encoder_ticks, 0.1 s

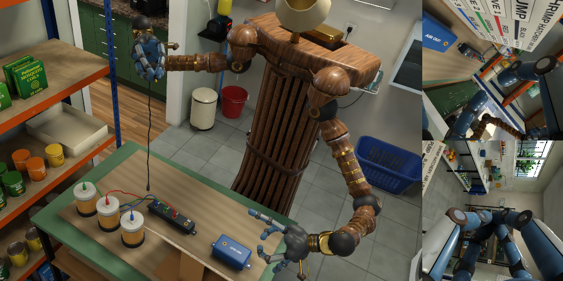R joints 55 74 -43 115 104 -61 39, 674 -141 723, 44 88 -20, 70 -20 69, 7, tips 0 -15 178, 13 0 179, 1 12 179, -14 -1 179. L joints 88 50 -68 104 104 -82 -149, 629 414 292, 40 -77 -50, 90 43 5, 28, tips 0 24 163, 146 0 158, 0 -24 163, -146 0 157. Torso joints 440. Base. Camera 1339 731 1364, -58 -50 -65, -71 69 11
2672,2894,1564,3351,3230,1355,2489,7,0,-15,178,13,0,179,1,12,179,-14,-1,179,3051,2615,1270,3230,3228,1112,357,28,0,24,163,146,0,158,0,-24,163,-146,0,157,440,0,0,2048

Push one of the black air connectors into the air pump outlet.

2672,2894,1564,3351,3230,1355,2489,0,0,4,167,-14,-2,161,2,-14,162,15,0,159,3051,2615,1270,3230,3229,1112,357,28,0,24,163,146,0,158,0,-24,163,-146,0,157,440,0,0,2048
